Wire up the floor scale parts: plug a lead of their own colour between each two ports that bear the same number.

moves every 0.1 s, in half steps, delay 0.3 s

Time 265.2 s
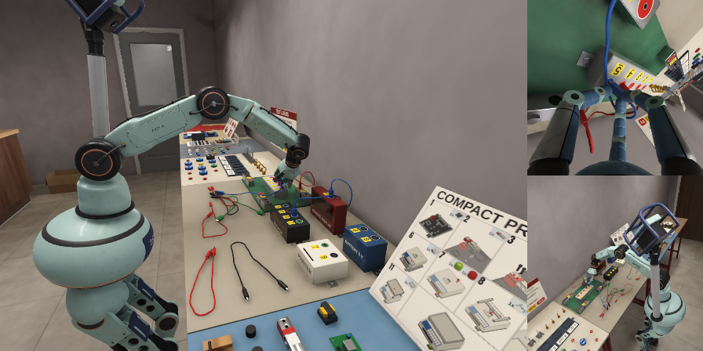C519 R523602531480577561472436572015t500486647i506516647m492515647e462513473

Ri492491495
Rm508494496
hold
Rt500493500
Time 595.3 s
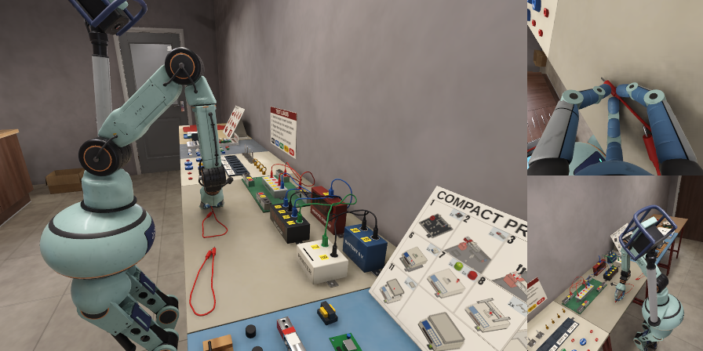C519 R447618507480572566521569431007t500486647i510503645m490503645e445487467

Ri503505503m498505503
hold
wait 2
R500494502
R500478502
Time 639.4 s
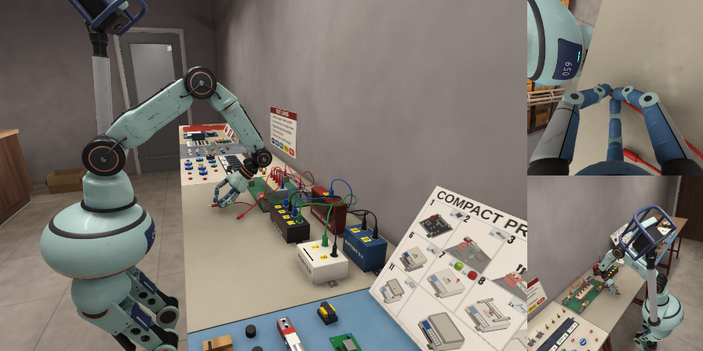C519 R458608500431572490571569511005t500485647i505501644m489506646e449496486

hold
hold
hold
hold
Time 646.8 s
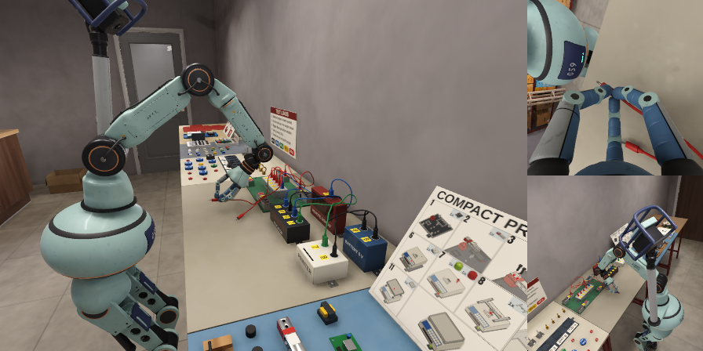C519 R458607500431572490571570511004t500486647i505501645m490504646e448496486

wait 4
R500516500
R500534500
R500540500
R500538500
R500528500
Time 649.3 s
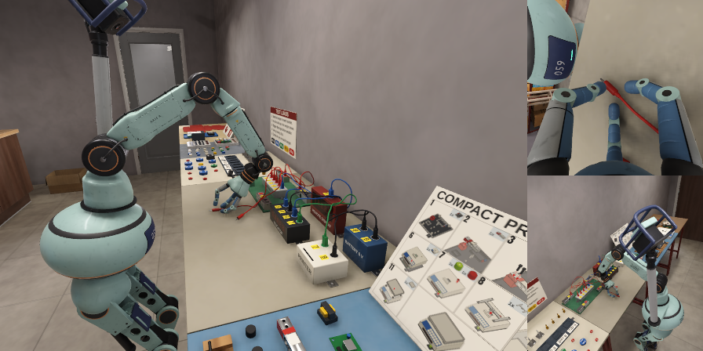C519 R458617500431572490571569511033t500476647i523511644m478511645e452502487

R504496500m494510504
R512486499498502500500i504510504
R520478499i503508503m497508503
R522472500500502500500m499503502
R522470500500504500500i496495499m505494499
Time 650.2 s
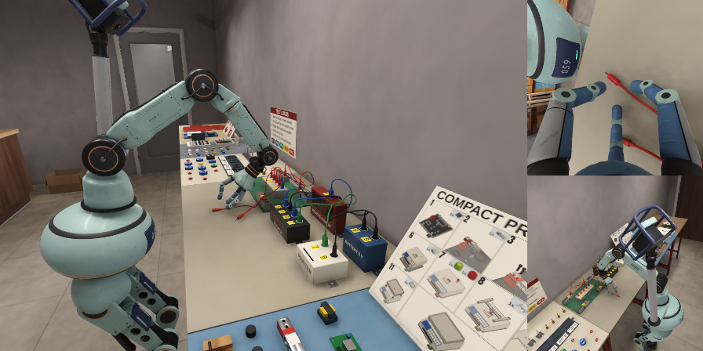C519 R464608500431572491572569509038t500476647i524516649m476516648e451500485

Rm501499500
hold
hold
R484514499500494500500t500505500i496497500m505498500
R468526498500488500500
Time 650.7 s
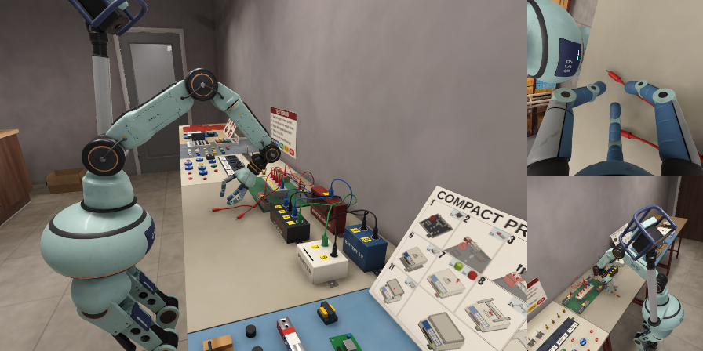C519 R465607500431572492572569508032t500476647i521512647m479512647e451500485

R462530499500486500500t500505500i496497500m505497500
R466530498500488500500t500503499i496498499m504498499
R478530498500492500500t500509496i488493494m511493494
R490528499t500501500i499499500m500499500
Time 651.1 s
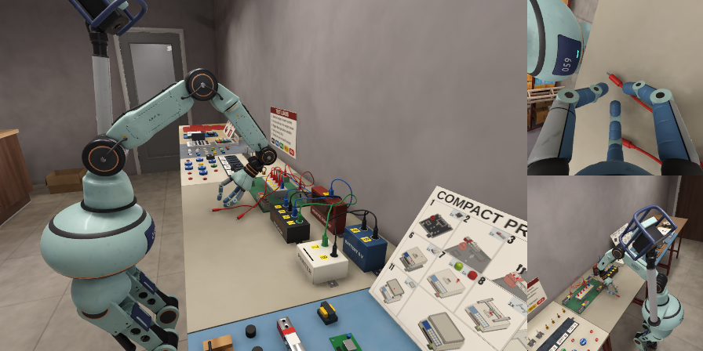C519 R460612500432572487571569513023t500481647i517510647m483510647e451500487

R498522500t500498501
R500514500m495503503
Ri503503502
Ri504505503m496505503
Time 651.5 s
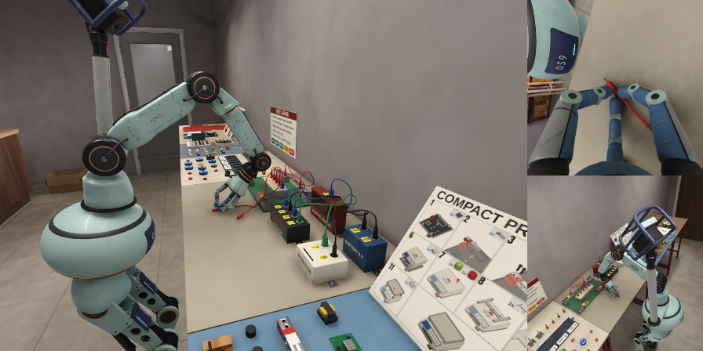C519 R457617499432572484570569516012t500484646i512506645m488506645e452502489

R498506500i505506503m496506503
Ri505507503m495507503
Ri506508504m494508503
R498498500i506509504m494509504
R498492500i507510504m493509504
R502494502i507509504m494508504
R506500504i506507503m495507503
R504508502
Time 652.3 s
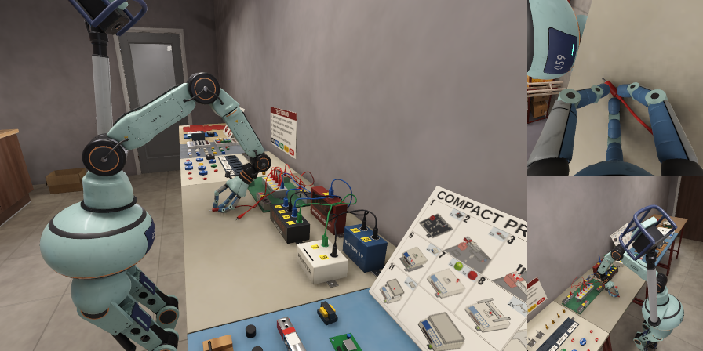C519 R457617499433572484570569516016t500482646i513507646m486508646e451502489

R502514502m497505501
hold
R500510500i504508503m498508502
hold
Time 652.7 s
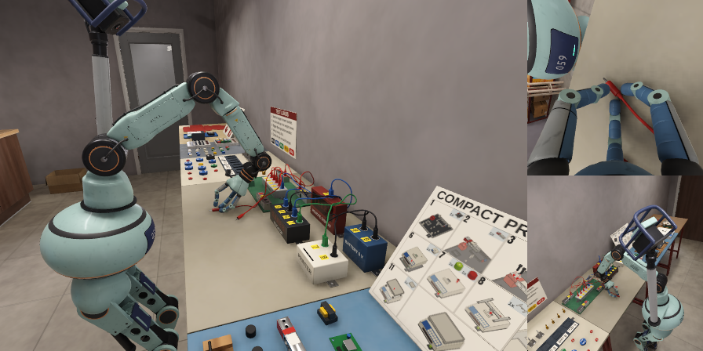C519 R457617500432572484570569516020t500482646i516508647m483508647e452502489

Ri504510503m499509502
Rt500504500i493499500m507499500
Ri489497496m512497496
R498508500
Ri497500499m503500499
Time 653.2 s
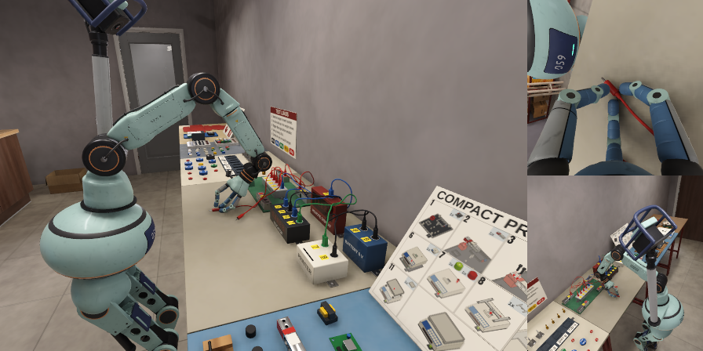C519 R457617500433572484570569516014t500484646i513505646m486505646e452503489

Ri499503501m500503501
Rt500501500m501503501
Rt500502500i499502501
hold
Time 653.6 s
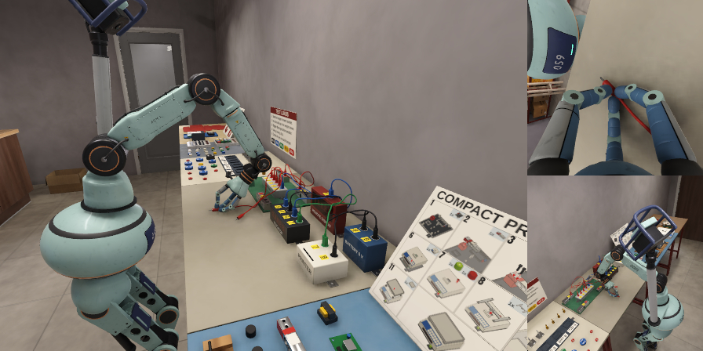C519 R457618500433572484570569516006t500486647i509503644m490503644e452503489

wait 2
Rt500499500i498501500m503502500
Ri495500499m505501499
Rt500499499i494499498m507500498
Ri493499497m508499497
Rt500501499i492499497m508499497
Rt500501500m509499496
Ri490497494m511497494
Ri485495491m515495491
Rm515496491
Rt500502501i486497492m515497492
Rt500503501i487498493m514498493
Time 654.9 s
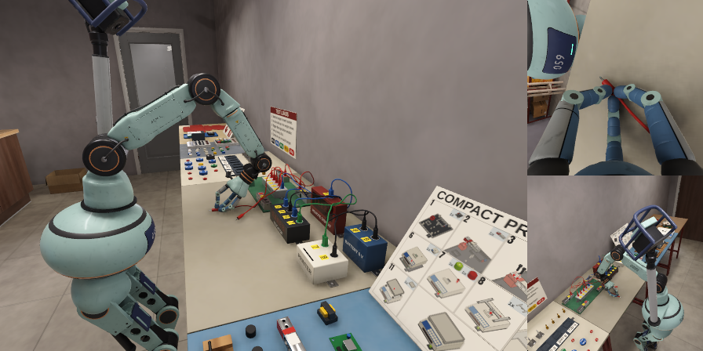C519 R457618500433572484570569516004t500486646i507501644m491501644e452503489

Rt500504500
Rt500504499
hold
hold
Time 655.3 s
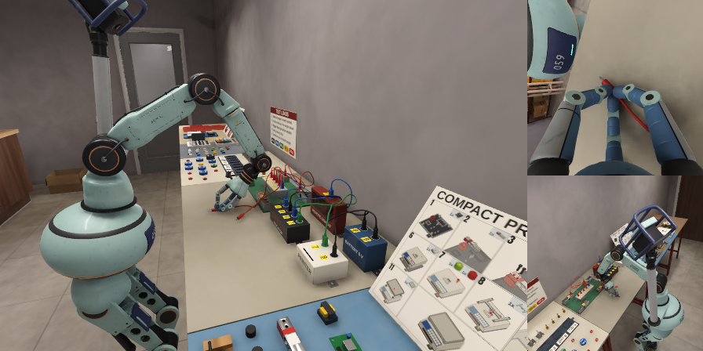C519 R457618500432572484570569516003t500487648i507501644m492501644e452503489

hold
R502492502
R506476504
R509452509t500498498
R511438511t500497497
R508456507t500496497
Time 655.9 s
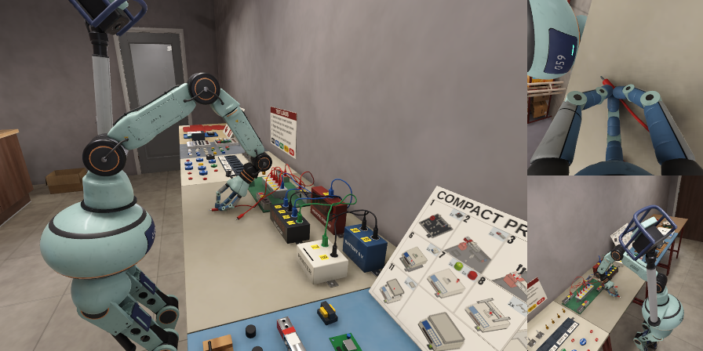C519 R458615500433572484570569516001t500488648i507501644m493501644e451502489

R504484502t500498500
Rt500501501
Rt500502502
R500504500
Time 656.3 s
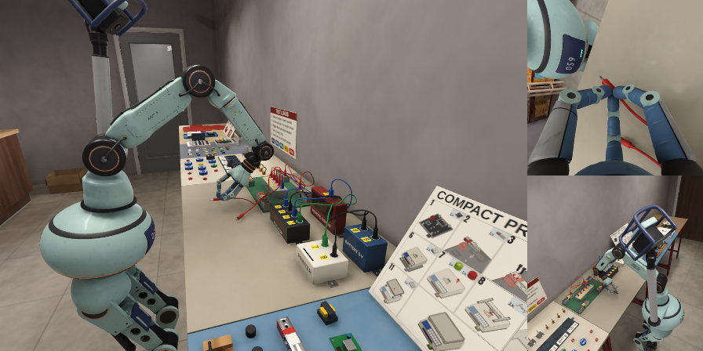C519 R460606502433572484571569516004t500484645i507501644m493501644e448497488

R500518500
R500534500
R500542500
R500540500
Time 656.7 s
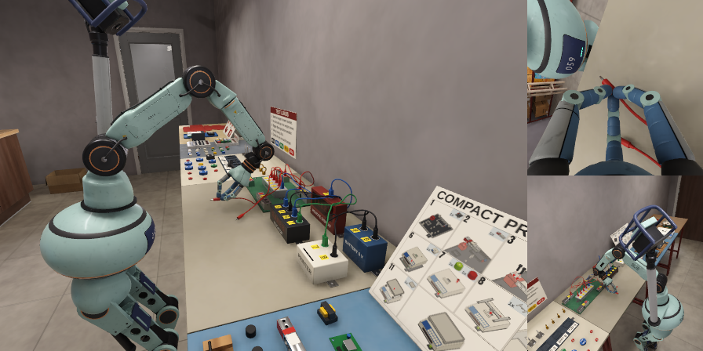C519 R460608502432572484570569516002t500486647i507501644m493501644e449498488

R500530500
R500518500
R500510500
R498508500
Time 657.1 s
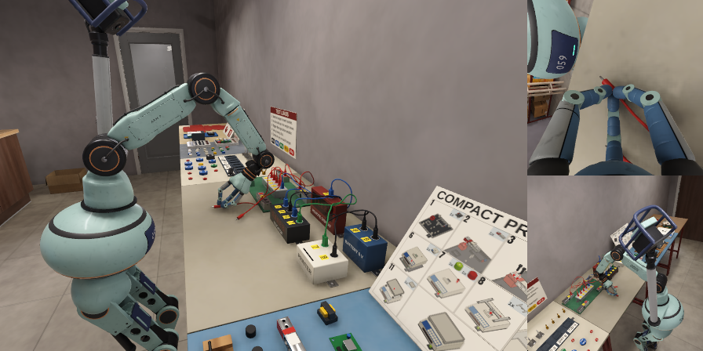C519 R460616502432572484570569516002t500486647i507501644m493501644e452504490

hold
hold
Rt500495500i507508503m493508503
Rt500488499i517515503m483515503
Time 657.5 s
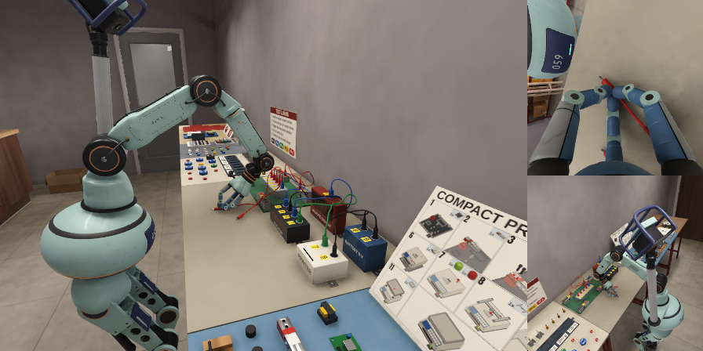C519 R460618502433572484570569516002t500486647i507500644m493500644e453505490

Rt500487499i520516503m481516503
Rt500493500i519515503m482515503
Rt500499500i516514503m485514503
Rt500502501i513514504m487514504
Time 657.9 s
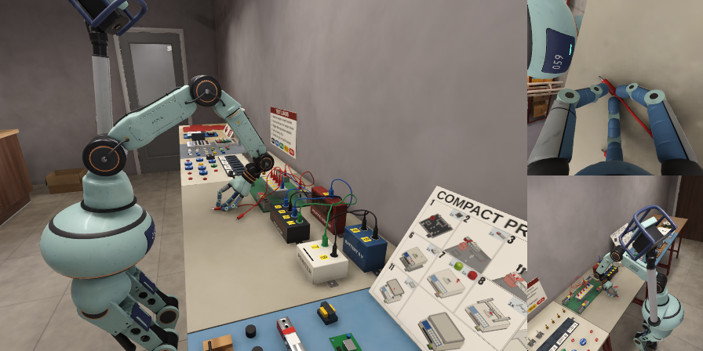C519 R459617502432572484570569516022t500476646i515506644m485506644e453504490

Ri512514504
Ri511514505m489514504
Ri510515505m490514505
Ri510515506m490515505
Ri510516506
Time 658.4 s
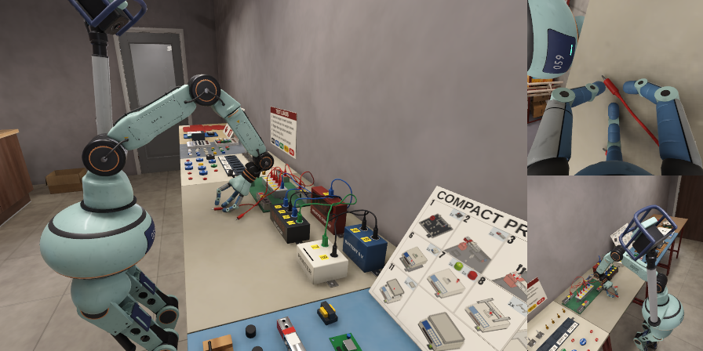C519 R459617502433572484570569516032t500476647i522510644m478510644e452504490

Rm491515505
R500512500i509517505m491516505
Rm492516505
R500512500i509518505
R500510500m492517505
R500506500i509519505m492517505
R508496501
R518486503m492516504
R524478504500502500500i507515502m494513502
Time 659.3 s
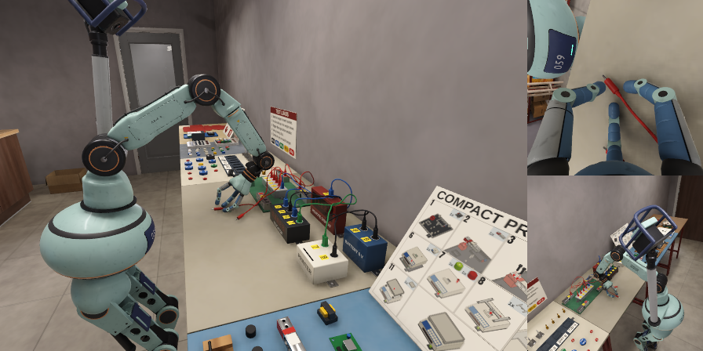C519 R460616502432572484570569516032t500476647i522511647m478511646e452504490

R524474504i504510501m497508501
R522470504500502500500i498499499m503496499
R520470503i493488497m507488497
R512482501i492486497m507487497
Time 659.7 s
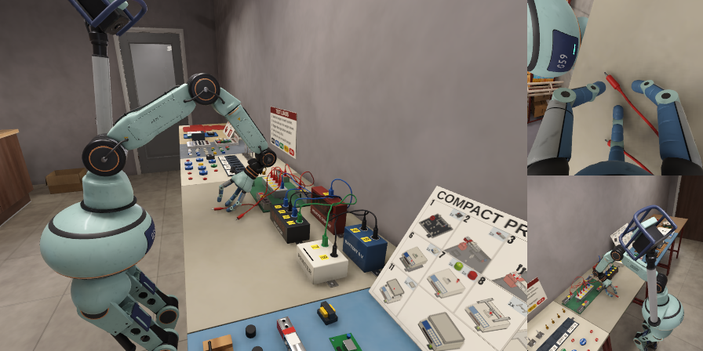C519 R463612502432572485570570515051t500476647i529526650m472526650e452503489

Ri494489497m505491497
R500500500
hold
hold
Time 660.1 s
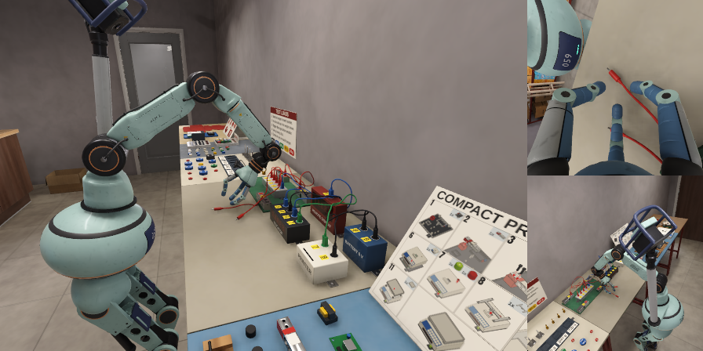C519 R467607503432572485570569515036t500476647i523516648m478515648e452502488

R484514497500504500500t500506500i496497500m504497500
R470526494500506500500
R465530491500506500500t500506500i496497500m504497500
R467530492500504500500t500504498i496498498m504498498
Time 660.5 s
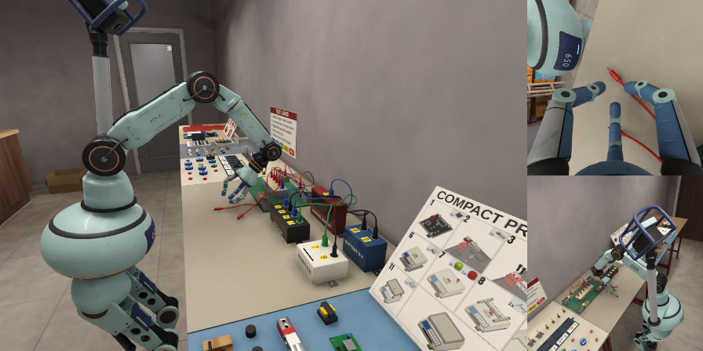C519 R464609503432572487571570514027t500479647i519511647m481511647e451502488

R478530494t500510495i488493494m512493494
R490528497t500499500i499500500m501500500
R496522500t500497502i502501502
R500514500
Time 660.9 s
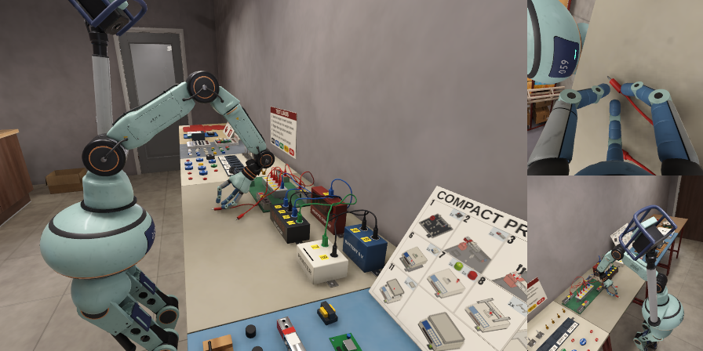C519 R459616501431572488571570512009t500487644i511506644m489506644e452502488

R500508500
Ri504505503m496504503
R498506500500502500500i505506503m496505503
Ri505507504m495506504
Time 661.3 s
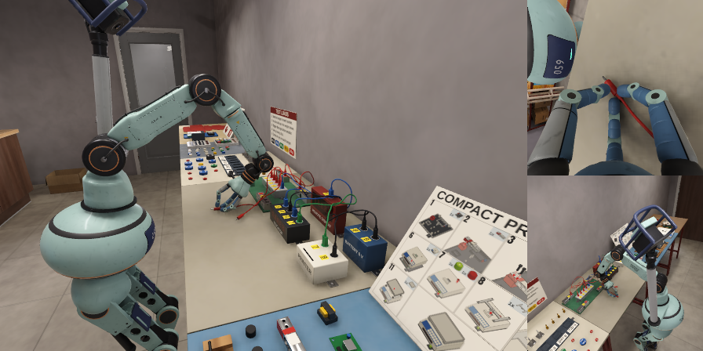C519 R459618501431572488571570512013t500483647i512505644m488505644e453504488

Ri506508504m495507504
Ri507509504m494508504
Rt500504500i491497498m509497498
Ri490498497m510498497
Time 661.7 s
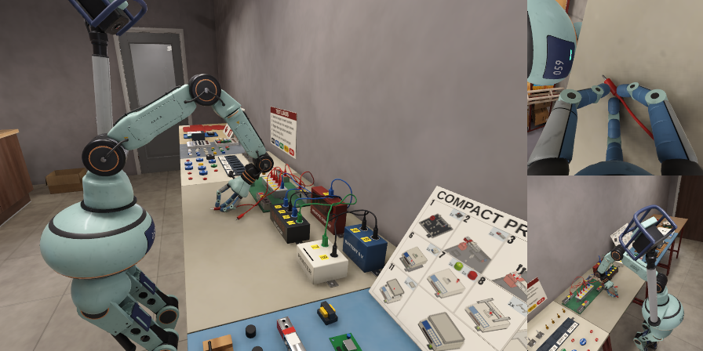C519 R459618501431572489571570511013t500483647i512505645m488505645e453504488

hold
Ri495502499m505501499
Rt500503499m506501499
Rt500504498i496502499
Rt500505498m505502499
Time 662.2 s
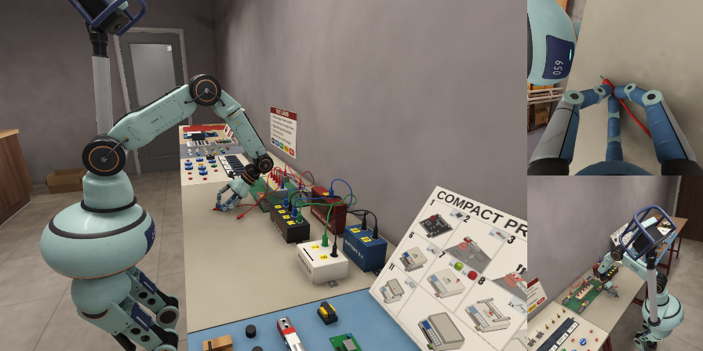C519 R458618501431572489571570511005t500486647i509502644m491502645e453504488

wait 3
R502492502
R506478504
R509452509t500497501i494500498m506500498
R513436511t500497501i493498497m507498497
R509456509i492498497m508498497
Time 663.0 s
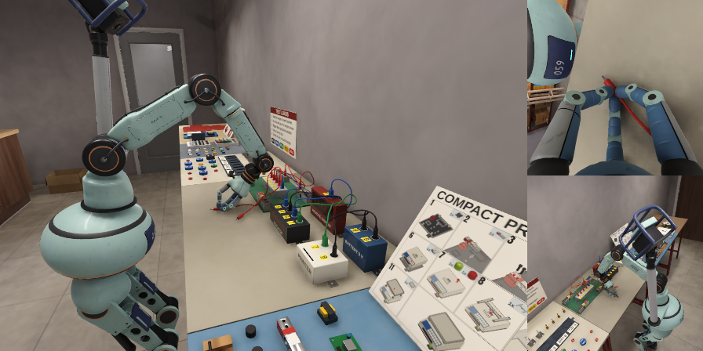C519 R459616501431572489571570511004t500490645i509504645m492504645e452503488

hold
R500498500i491498496m509498496
hold
R500496500
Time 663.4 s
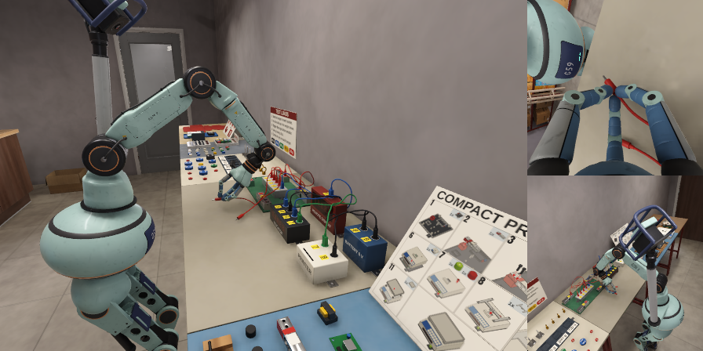C519 R461607503431572489571569511005t500487646i509504645m492504646e449498487

R500478502500500496500
R502454504501498490500
R505436514493498481500
R508426527484500473500
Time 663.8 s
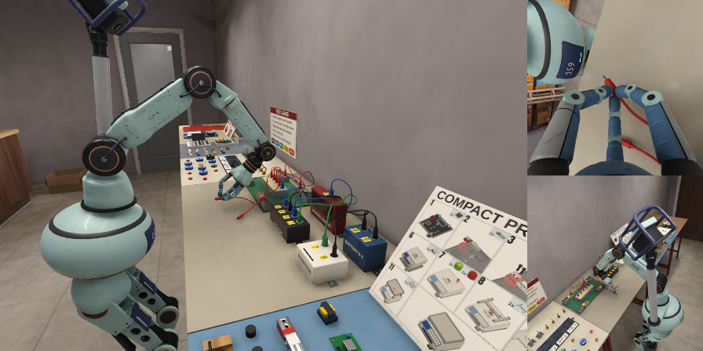C519 R461605503432573489572569511005t500487646i509504645m492504646e448496487

R513434537478500470500
R517450543478500470500
R519462549480502471500
R516470551480504471500
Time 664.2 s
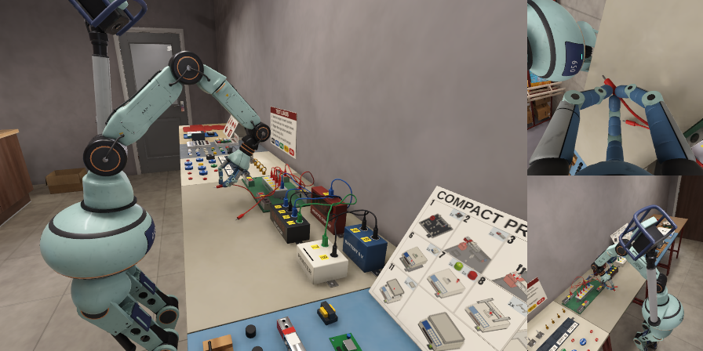C519 R463591508447582480583555506005t500487646i509504645m492504646e437485488

R518478551480506471500
R518484551482506471500
R516486551484508469500
R516486551486510469500
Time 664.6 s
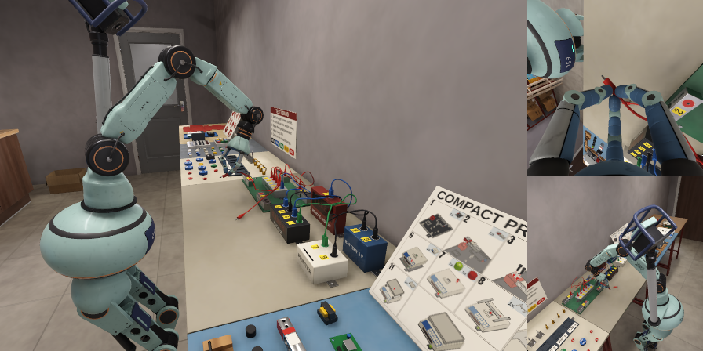C519 R467584519465588468594535496005t500487646i509504645m492504646e431482494

R516488551488510467500
R515490549490510467500
R515490547492512467500
R515490547492512467500
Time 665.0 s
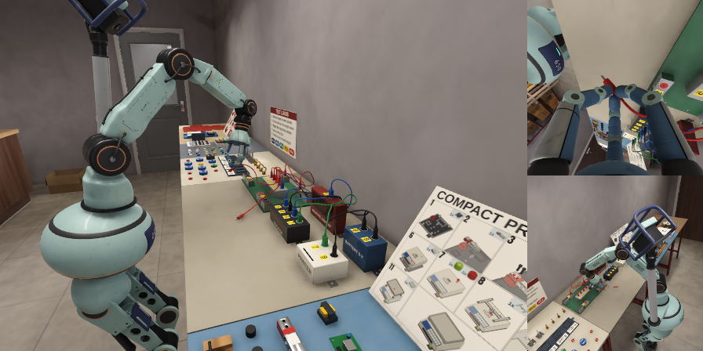C519 R472581530485590459598511486005t500487646i509504645m492504646e427483501

R513488549494512466500
R513488547498512466500
R511486547500514466500
R511486547502514466500
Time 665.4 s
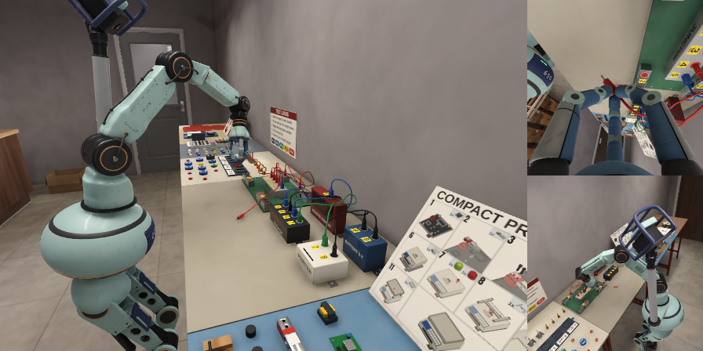C519 R475578540503589455596485477005t500487646i509504645m492504646e424485507

R513488549502512466500
R513492549504512468500
R512496551506514468500
R512502551506514466500
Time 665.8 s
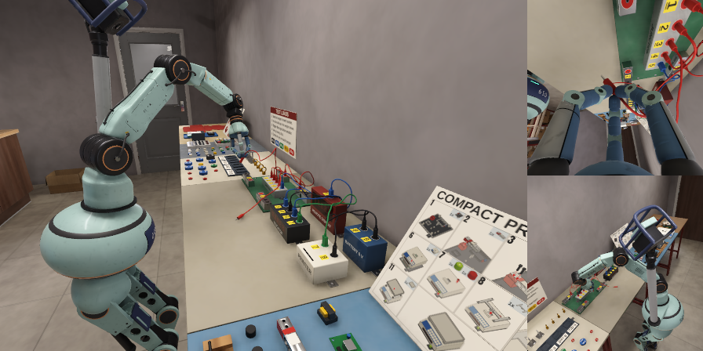C519 R478575551521586454586461467005t500487646i509503645m492504646e421487513

R512518553506514466500
R510538551506514468500
R507566541502512472500
R506586530498512476500
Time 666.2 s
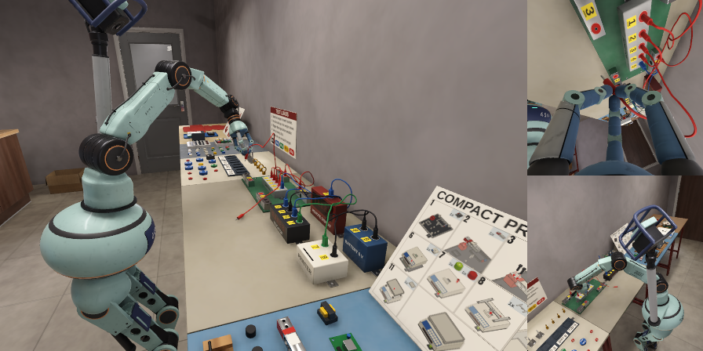C519 R482576562537581454570443456005t500487646i509503645m492504646e419493520

R503576516497508486500
R502552506496502496500
R500524500
hold
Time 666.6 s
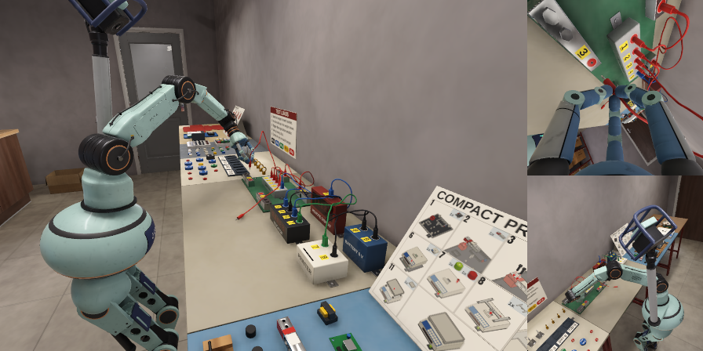C519 R483592569546573450555432451005t500487646i509503645m492503646e420507530

hold
hold
hold
hold
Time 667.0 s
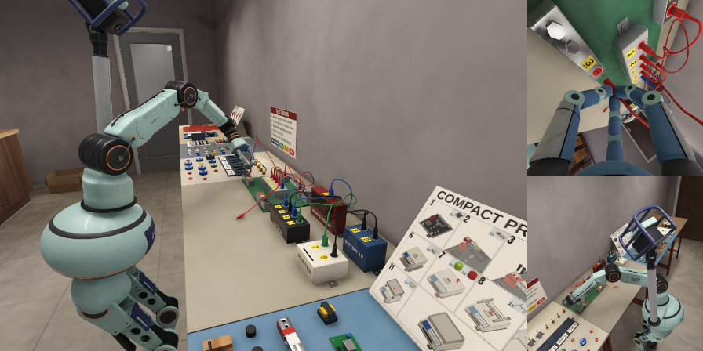C519 R483595569546573449555432452005t500487646i509503645m492503646e420509531

R496512496496498496500
R494524494494498494500
R496522496496500496500
R498514496498500498500
R500508494
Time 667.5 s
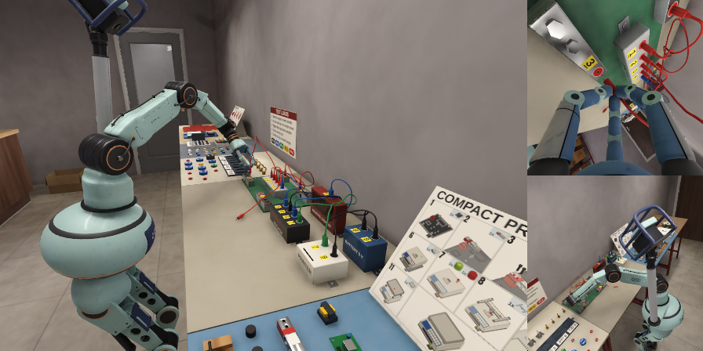C519 R483597568549570448553429454005t500487646i509503645m492503646e420510532

R500506494
R502506496
R502506496
R500506498
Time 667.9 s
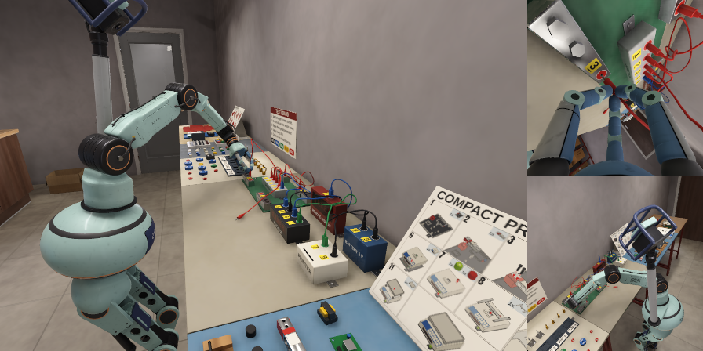C519 R483600567549569448553428454005t500487646i509503645m492503646e420511533

R500504500
R500504502
hold
R500504500
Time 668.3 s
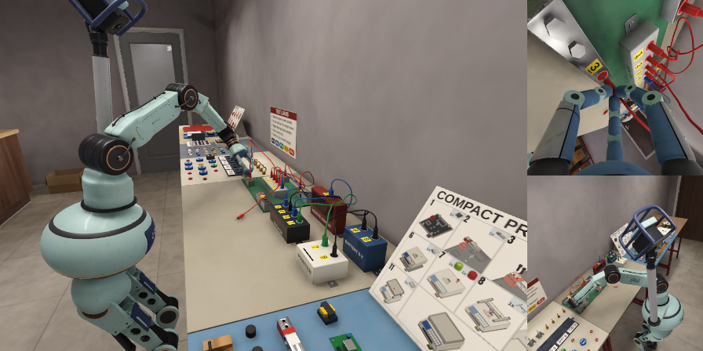C519 R483601567549569448553428454005t500487646i509503645m492504646e421511533

hold
R500502500
hold
hold
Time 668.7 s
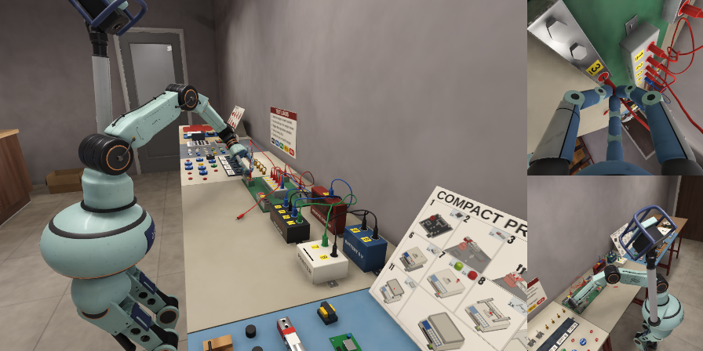C519 R483601567549569448553428454005t500487646i509504645m492504646e421512533

hold
hold
hold
hold
